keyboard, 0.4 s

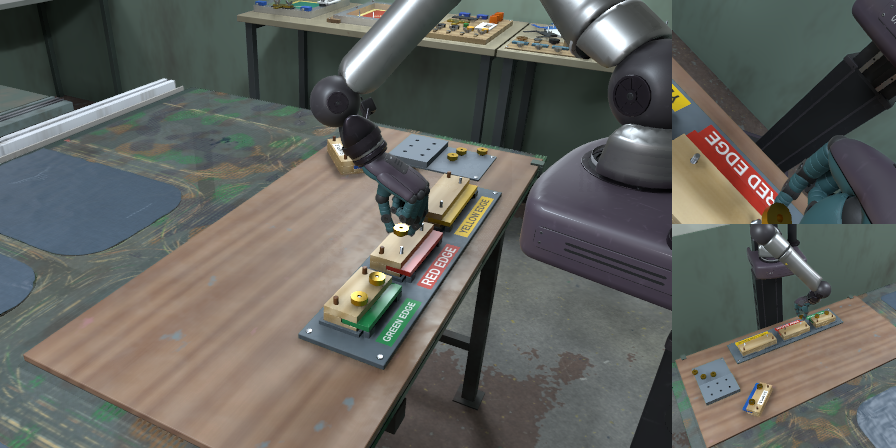R 115 508 878, 0 100 0, 96 0 -28, 10, tips 15 29 124, 16 62 125, 7 45 63, -10 43 56, -22 41 51. Base. Camera 602, 1 50 87, 100 -1 0

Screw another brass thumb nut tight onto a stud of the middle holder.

> d3 f16 x10
